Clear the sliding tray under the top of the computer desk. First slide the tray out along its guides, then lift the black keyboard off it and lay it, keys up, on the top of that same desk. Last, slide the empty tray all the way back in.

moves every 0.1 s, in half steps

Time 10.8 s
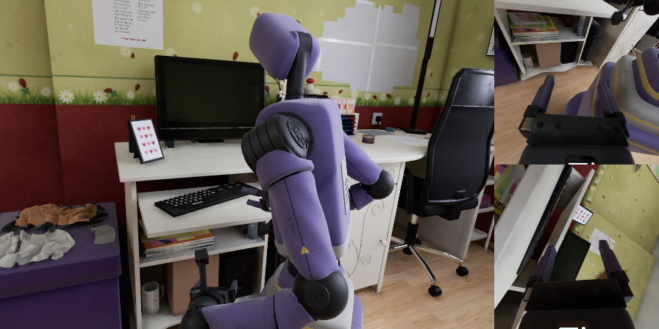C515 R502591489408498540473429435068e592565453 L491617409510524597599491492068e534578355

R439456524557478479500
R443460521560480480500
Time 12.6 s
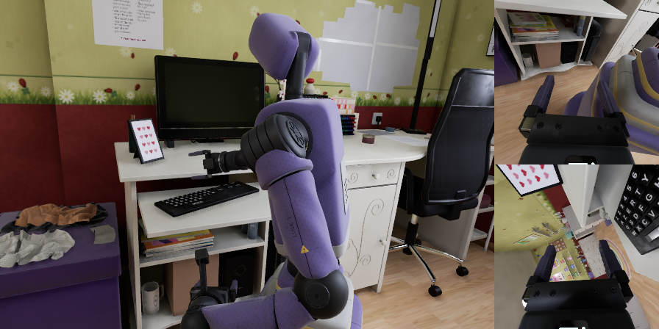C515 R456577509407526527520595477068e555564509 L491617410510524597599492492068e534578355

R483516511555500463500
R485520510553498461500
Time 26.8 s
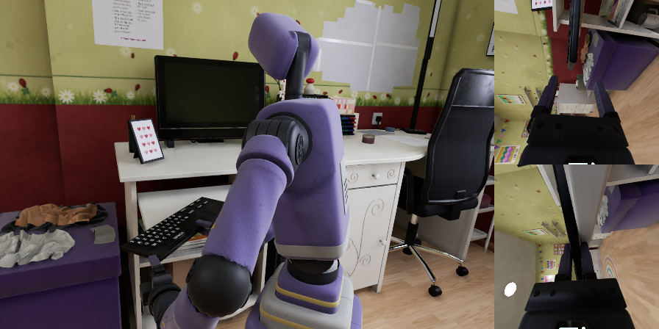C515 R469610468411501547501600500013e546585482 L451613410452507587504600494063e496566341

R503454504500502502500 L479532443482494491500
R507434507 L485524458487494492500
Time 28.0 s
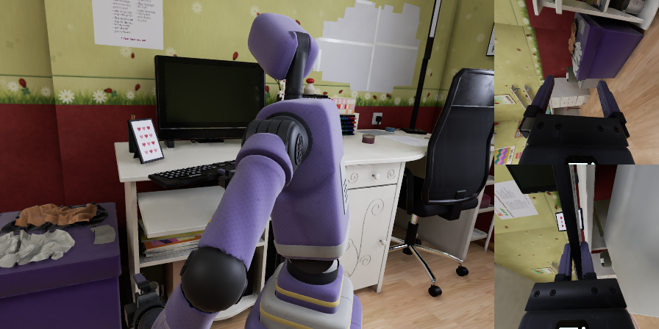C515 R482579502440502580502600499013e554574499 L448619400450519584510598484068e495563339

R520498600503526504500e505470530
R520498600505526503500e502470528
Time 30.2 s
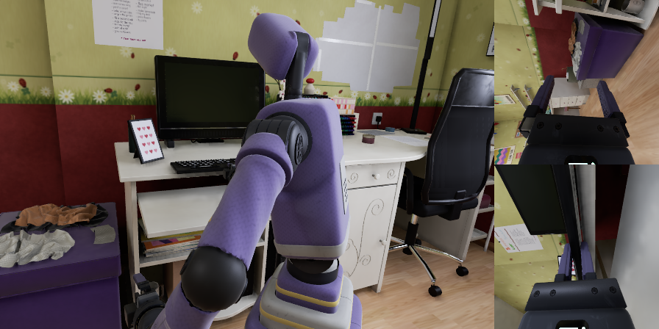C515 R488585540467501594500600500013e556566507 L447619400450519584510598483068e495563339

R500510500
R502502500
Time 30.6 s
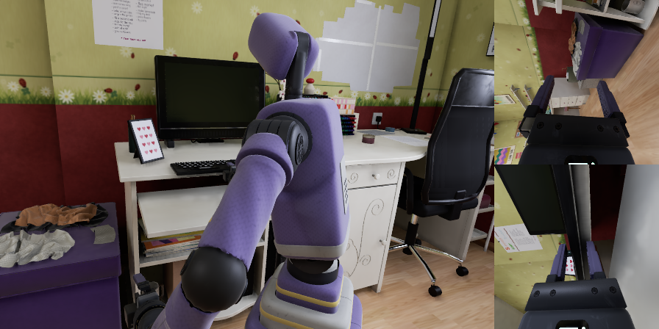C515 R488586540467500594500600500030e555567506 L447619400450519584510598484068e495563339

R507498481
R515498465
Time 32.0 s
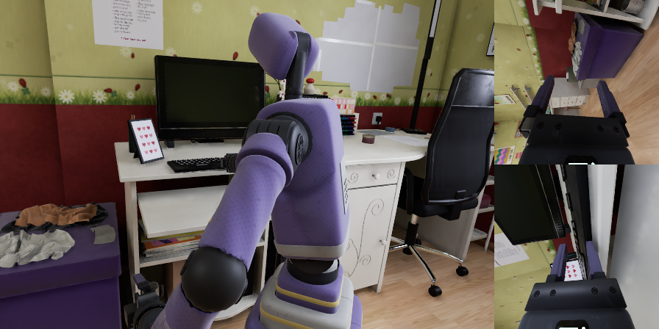C515 R485581546468523592507597479030e555561510 L447619400450519584510598484068e495563339

R491498522
R499498506
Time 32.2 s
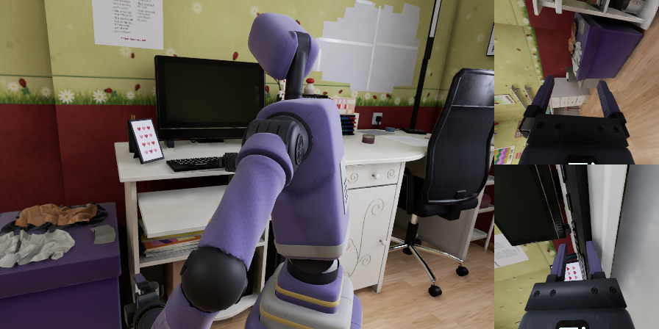C515 R484581548468523592507597479030e554561511 L447619400450519584510598484068e495563339

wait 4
R502498498
hold
R502498498
hold
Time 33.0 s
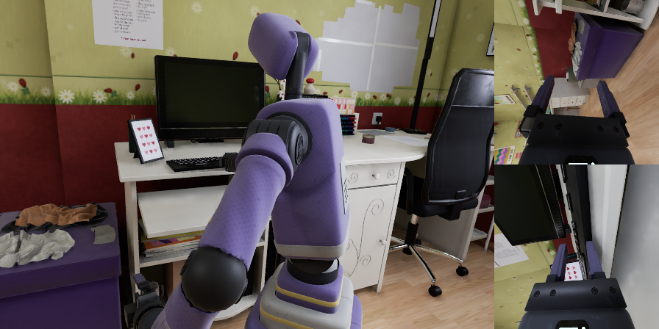C515 R484580548468523592507597479030e554561511 L447619400450519584510598484068e495563339

hold
R509496480e498498502
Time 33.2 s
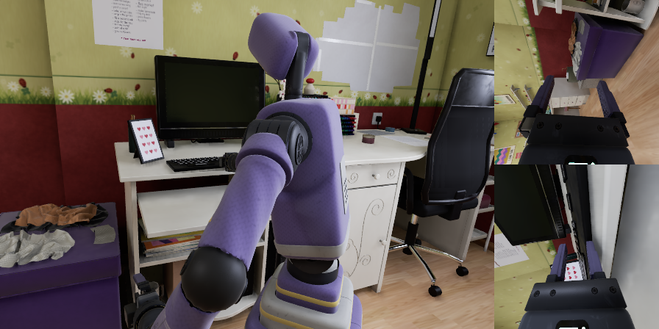C515 R484580548468523592507597479030e554561511 L447619400450519584510598484068e495563339

R514496459500500500470
R516508437495496497500
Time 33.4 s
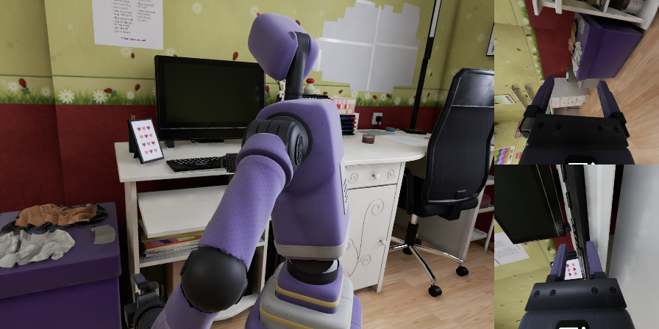C515 R486580542468523592508597478030e555560511 L447619400450519584510598483068e495563339

R515522419491492493500
R512536411487490492500
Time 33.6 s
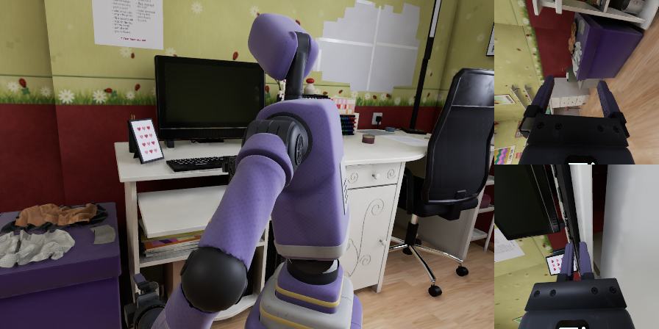C515 R487582535466526590511596476009e556562509 L447619400450519584510598483068e495563339

R510544407484486490500
R509548405482484487500
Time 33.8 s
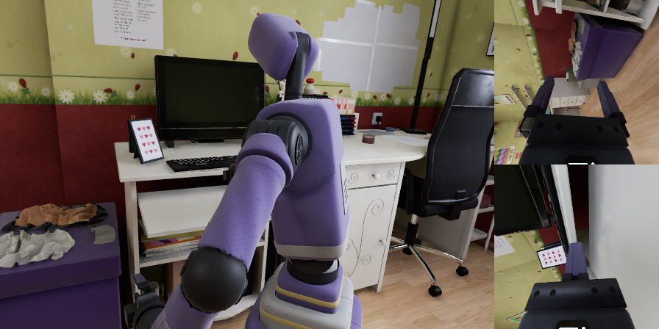C515 R488588522462535586517594470000e557566507 L447619400450519584510598484068e495563339

R509548405482482487500
R509548403480480487500
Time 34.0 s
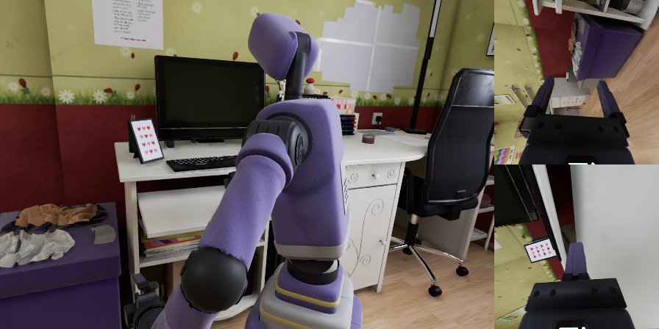C515 R489592514459541582522591466000e557570503 L447619400450519584510598484068e495563339

R509546401480480487500
R511544401480480487500e497528468
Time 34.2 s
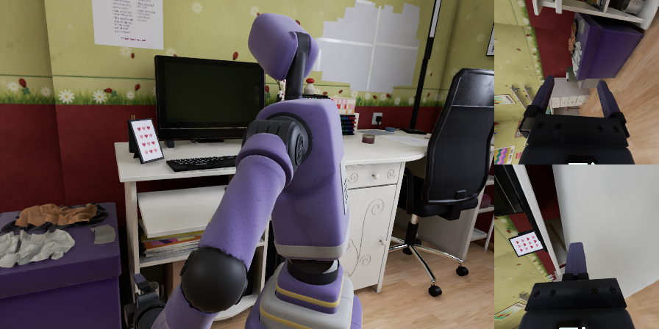C515 R490599501455551573531586460000e557573499 L447619400450519584510598484068e495563339

R513542401480480487500
R514540400480478489500
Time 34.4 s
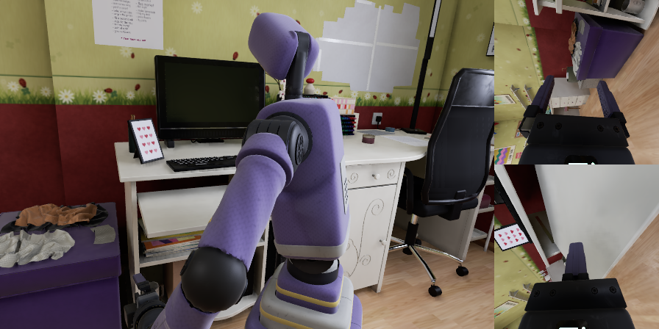C515 R491603490452558566538582456000e557576496 L447619400450519584510598484068e495563339

R515538402478476489500
R515536417480480489500
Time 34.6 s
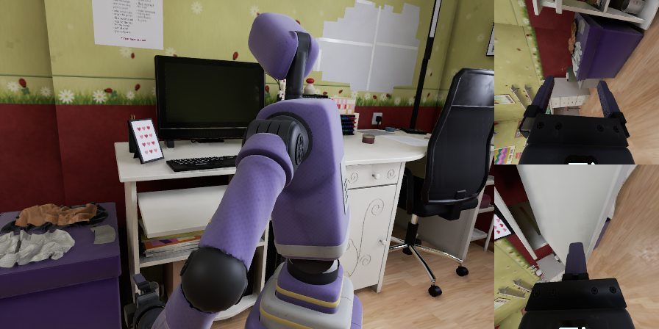C515 R493607480449564557545576454000e558579492 L447619400450519584510598484068e495563339

R512534435484484490500
R508538462489486494500
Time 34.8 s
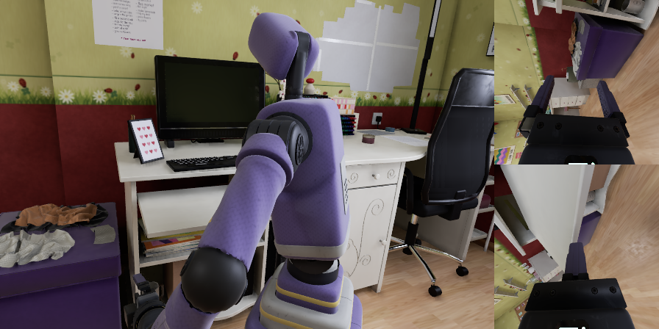C515 R494611474448569551550573453000e558580489 L447619400450519584510598484068e495563339

R502538486491490497500
R497522509
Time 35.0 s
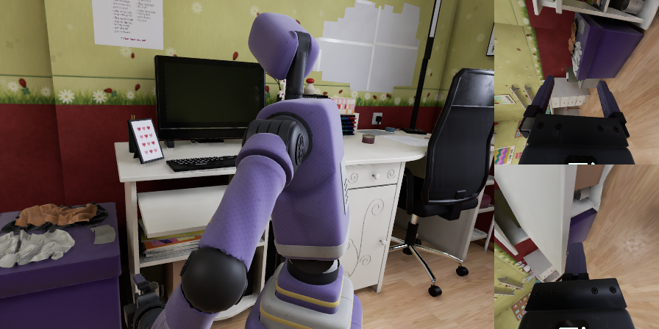C515 R494615474448570548552571453000e559580489 L447619400450519584510598484068e495563339

R492506526
R483500543500504500500
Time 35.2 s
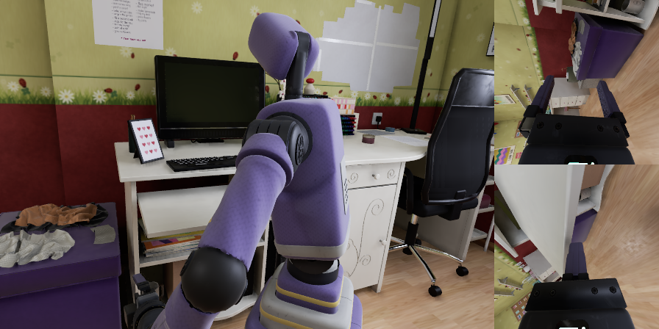C515 R492615477448570548552571452000e559579491 L447619400450519584510598484068e495563339

R475498557500508500500
R467498574502512502500
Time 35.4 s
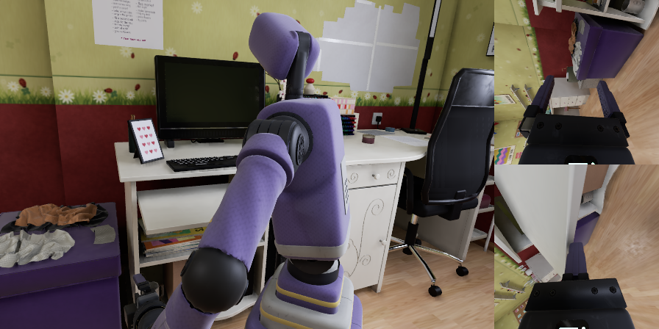C515 R490615482449571549551571451000e558578493 L448619400450519584510598484068e495563339

R463498587505516503500
R462498591505518503500
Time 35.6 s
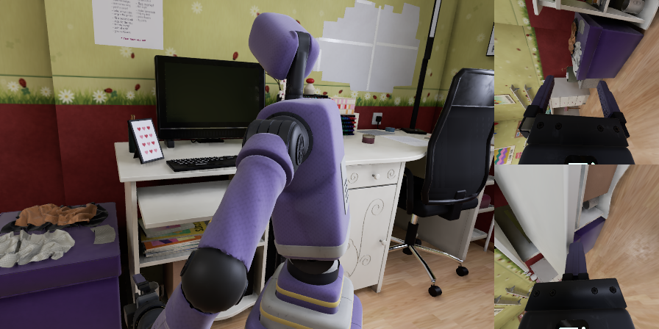C515 R485616493452569554546572448000e555576496 L447619400450519584510598484068e495563339

R464498591505520503500e469490523
R466498591507520505500e469490519
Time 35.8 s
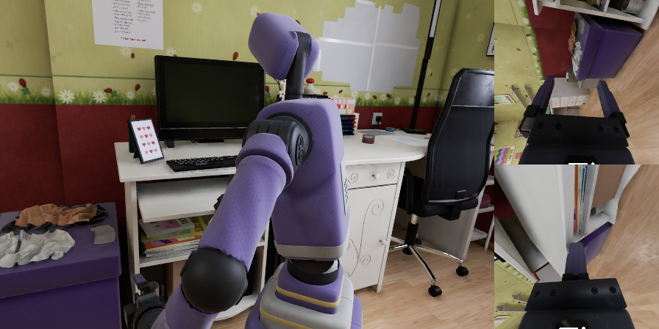C515 R480616503456568559541573446000e552575499 L447619400450519584510598484068e495563339

R466496591507520505500
R468496590505520503500
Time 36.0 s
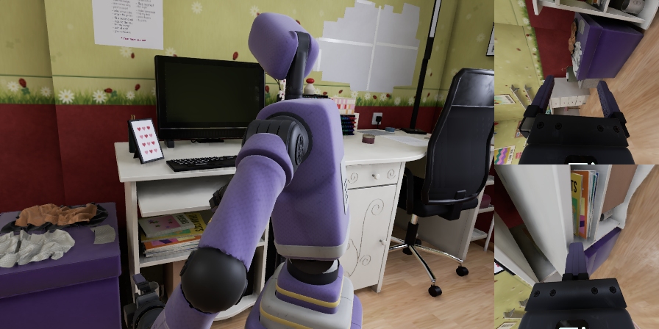C515 R476615513459566563536575445000e549574500 L447619400450519584510598484068e495563339

R468498590505520503500
R471498586505520503500
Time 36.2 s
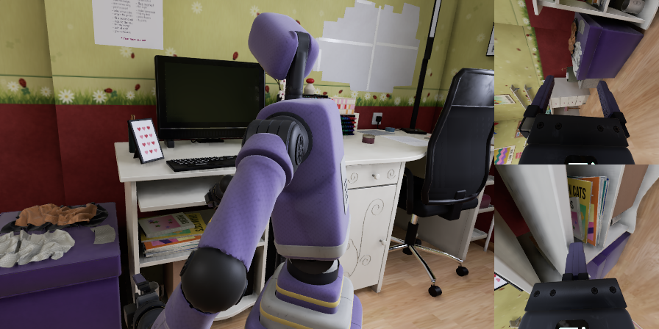C515 R472615523464565567531576443000e545574501 L447619400450519584510598484068e495563339

R474498577505518503500
R480498562504510501500
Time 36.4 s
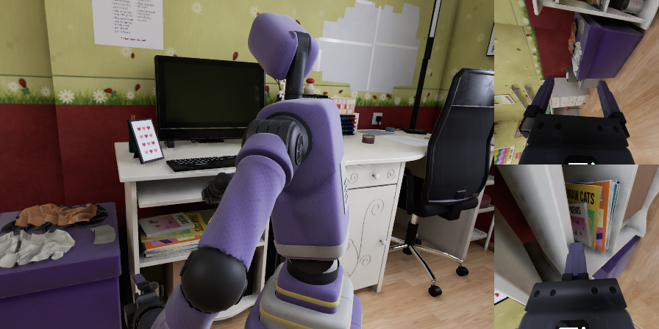C515 R470615529467564569528577442000e541573501 L447619400450519584510598484068e495563339

R485500545502504502500
R491500532
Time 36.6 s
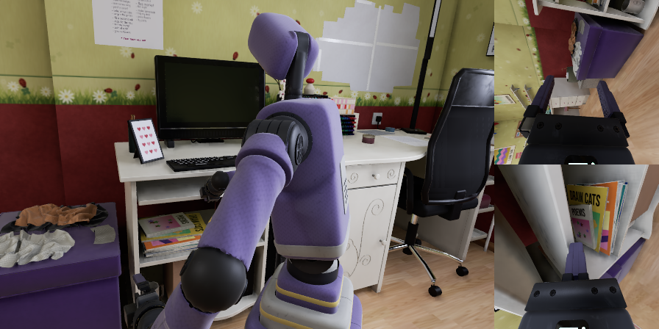C515 R467615535468563570526577442000e538573501 L447619400450519584510598484068e495563339

R493498521
R496498513
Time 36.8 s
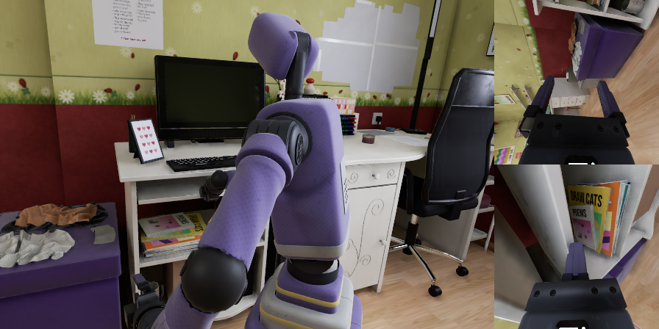C515 R467615537468564570526577442000e537572502 L448619400450519584510598484068e495563339

R499498508502500500500
hold
hold
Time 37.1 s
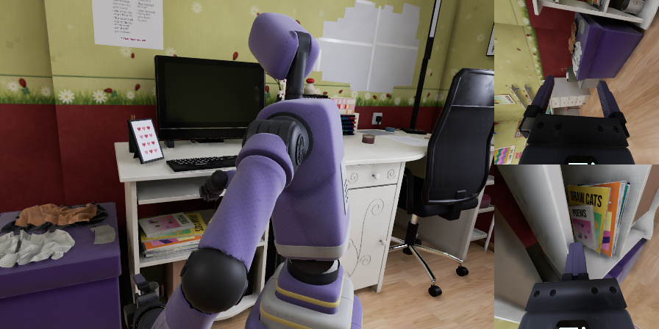C515 R467615537468564570526577442000e537572502 L447619400450519584510598484068e495563339

R505496493
R513494478502500500540
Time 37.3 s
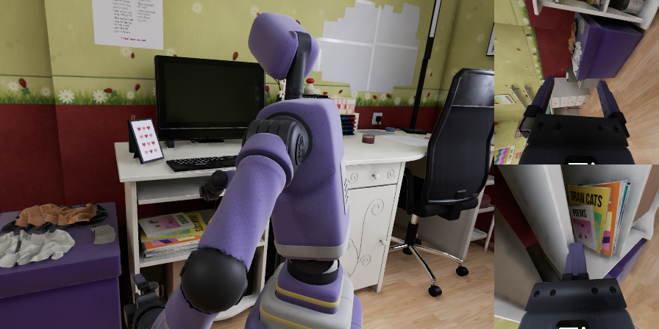C515 R467615536468563571526577442000e537573502 L447619400450519584510598484068e495563339

R523490452502500500540
R530482436500500502540
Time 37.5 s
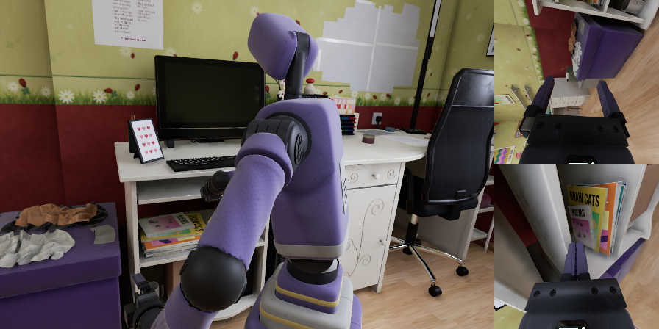C515 R469614532468563571526578443008e540573501 L447619400450519584510598484068e495563339

R531476430500500500540
R530474434500500500540
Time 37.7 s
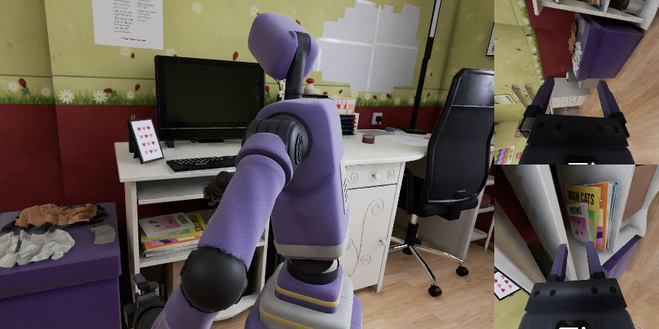C515 R473612524468563571526578443037e543574501 L447619400450519584510598484068e495563339

R524478448500500500532
R517484465
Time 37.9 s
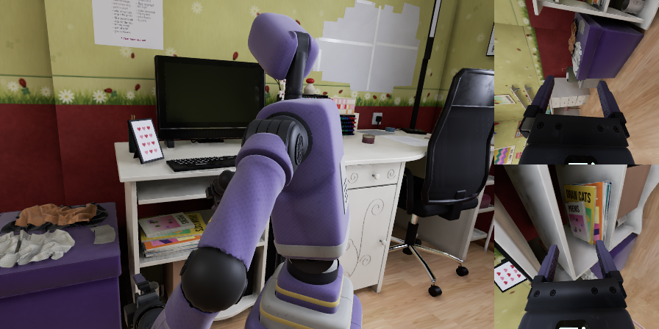C515 R475609518468563571526578443065e545575500 L447619400450519584510598484068e495563339

R509492482
R505498493
